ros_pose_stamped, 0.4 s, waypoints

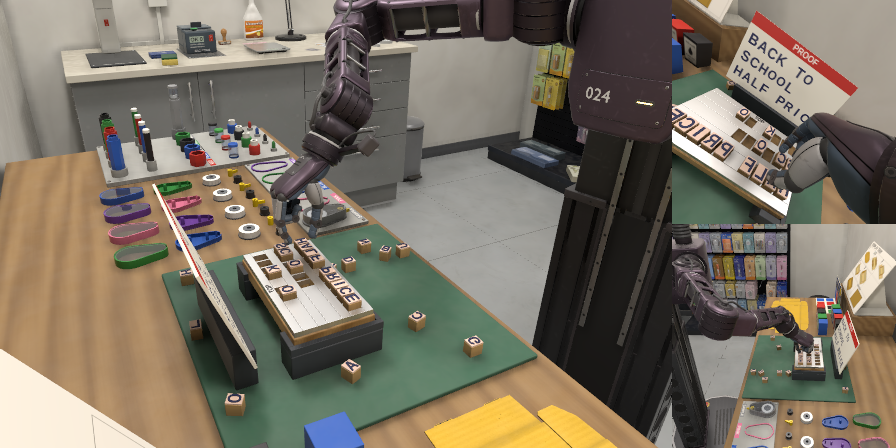R 466 -269 114, 3 15 -99, 97 -24 0, 15, tips 13 20 104, 13 59 106, 5 37 62, -8 33 55, -18 33 50. Base. Camera 867 297 491, -57 -68 -46, -77 64 0
pose: {position: {x: 0.4662, y: -0.2689, z: 0.1144}, orientation: {x: -0.784, y: -0.615, z: -0.061, w: 0.050}}
gripper: {position: 0.0152}
thumb: {thumb_x: 0.0126, thumb_y: 0.0199, thumb_z: 0.1044}
index: {index_x: 0.0129, index_y: 0.0585, index_z: 0.1057}
middle: {middle_x: 0.0053, middle_y: 0.0369, middle_z: 0.0618}
ring: {ring_x: -0.0080, ring_y: 0.0335, ring_z: 0.0554}
little: {little_x: -0.0178, little_y: 0.0326, little_z: 0.0498}
base: {forward: 0.0000, left: 0.0000, turn_left: 0.000}

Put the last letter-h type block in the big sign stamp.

pose: {position: {x: 0.5706, y: -0.3876, z: 0.1112}, orientation: {x: -0.804, y: -0.594, z: -0.016, w: 0.014}}
index: {index_x: 0.0128, index_y: 0.0576, index_z: 0.1057}
middle: {middle_x: 0.0051, middle_y: 0.0371, middle_z: 0.0616}
ring: {ring_x: -0.0080, ring_y: 0.0334, ring_z: 0.0555}
little: {little_x: -0.0173, little_y: 0.0327, little_z: 0.0491}
base: {forward: -0.0001, left: -0.0001, turn_left: 0.000}
